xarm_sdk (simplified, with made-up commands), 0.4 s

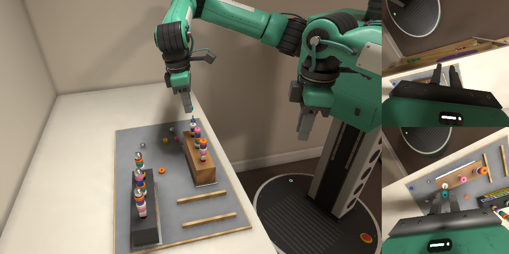R 559 -212 189, -13 10 -99, 55 84 1, 19. L 453 103 241, 1 -1 -100, 71 71 0, 20. Camera 906 372 587, -42 -70 -57, -84 54 -3
right.set_servo_cartesian([559.2, -211.7, 189.3, 179.5, -9.4, 146.9])
right.set_gripper_position(147)
left.set_servo_cartesian([452.9, 103.0, 240.8, 179.9, 0.6, 134.9])
left.set_gripper_position(158)

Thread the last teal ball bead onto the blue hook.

right.set_servo_cartesian([556.6, -212.4, 187.6, 179.7, -9.5, 146.8])
right.set_gripper_position(109)
left.set_servo_cartesian([453.5, 103.3, 240.5, 179.8, 0.6, 134.9])
